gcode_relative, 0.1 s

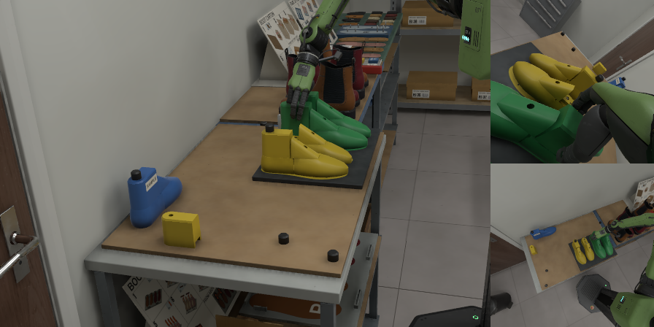R 451 -371 130, 18 -9 -98, 49 87 1, 59, tips 15 10 125, 23 84 126, 6 84 126, -10 40 65. Base. Camera 894 1314 746, -14 -90 -41, -98 19 -7

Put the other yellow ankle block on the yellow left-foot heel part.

G91 G1 X-0.1 Y-0.2 Z1.5
